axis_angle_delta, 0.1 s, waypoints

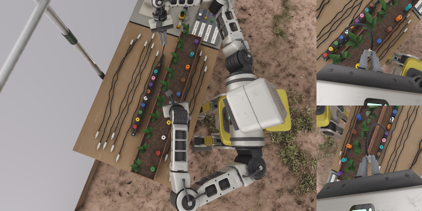R 379 -391 262, -15 48 -87, 98 21 -5, 11. L 338 -60 254, 5 -45 -89, -99 -17 3, 10. Base. Camera 411 129 1135, 0 -20 -98, -100 1 0

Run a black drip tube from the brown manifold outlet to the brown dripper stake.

right position: 1.0 1.0 -4.0; rotation: 0.94 0.16 0.29 9.3; gripper: 0.0
left position: -2.0 -5.0 -1.0; rotation: -0.95 -0.16 -0.25 8.9; gripper: 0.0
base: 0.0 0.0 0.0
